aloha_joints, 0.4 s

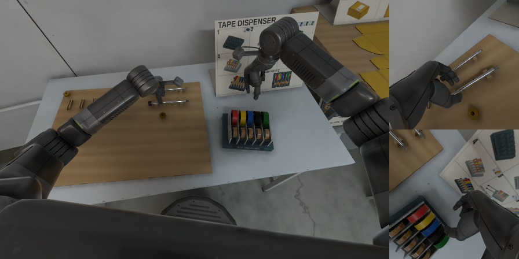R joints 69 26 -64 77 59 -91 24, 537 -145 136, -39 -20 -90, 85 29 -44, 29, tips 15 17 124, 15 78 126, 6 44 74, -10 40 66, -21 39 59. L joints 39 35 -46 99 20 -79 55, 534 212 62, 0 0 -100, -98 -19 0, 26, tips 15 -26 125, 24 -67 126, 6 -67 126, -10 -40 66, -21 -39 60. Torso joints 297. Base. Head 7 58. Camera 79 9 621, 50 7 -87, 12 -99 0
[0.686, 0.613, -0.808, 1.728, 0.348, -1.376, 0.953, 0.27, 0.015, -0.026, 0.125, 0.024, -0.067, 0.126, 0.006, -0.067, 0.126, -0.010, -0.040, 0.066, -0.021, -0.039, 0.060, 1.208, 0.447, -1.120, 1.349, 1.023, -1.587, 0.411, 0.30, 0.015, 0.017, 0.124, 0.015, 0.078, 0.126, 0.006, 0.044, 0.074, -0.010, 0.040, 0.066, -0.021, 0.039, 0.059, 0.297, 0.000, 0.000, 0.000, 0.125, 1.009]

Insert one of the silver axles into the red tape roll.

[0.661, 0.601, -0.816, 1.684, 0.319, -1.328, 0.961, 0.14, 0.015, -0.033, 0.125, 0.024, -0.060, 0.126, 0.006, -0.060, 0.126, -0.010, -0.040, 0.066, -0.021, -0.039, 0.060, 1.208, 0.447, -1.120, 1.349, 1.023, -1.587, 0.411, 0.30, 0.015, 0.017, 0.124, 0.014, 0.077, 0.125, 0.006, 0.044, 0.075, -0.010, 0.040, 0.066, -0.022, 0.039, 0.060, 0.297, 0.000, 0.000, 0.000, 0.122, 1.008]
